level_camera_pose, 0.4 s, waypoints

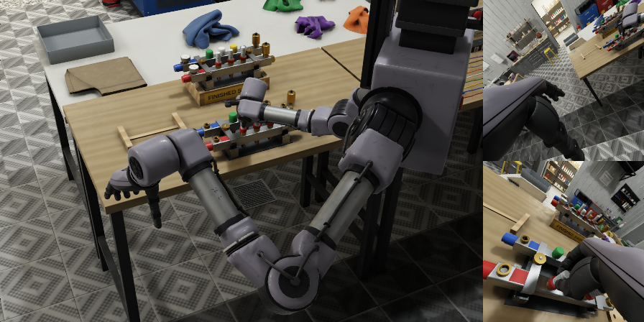R -2 1216 1784, -1 100 5, -16 -5 99, 7, tips 15 36 124, 21 58 125, 5 57 124, -12 43 55, -28 40 51. L -207 877 979, 0 100 0, 57 0 -82, 96, tips 15 12 123, 26 -105 124, 5 -106 125, -16 -106 122, -40 -102 103. Base. Camera 1335, 0 61 79, 100 1 0
R499804696499600505484495599007t500500500i500500500m500500500r500500500l500500500 L448719495500600500557500418096t500500500i500500500m500500500r500500500l500500500 B500500500

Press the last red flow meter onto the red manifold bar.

R500804696499600505484495599000t505536481i498481492m500483491l500499501 L448719494500600500557500418096
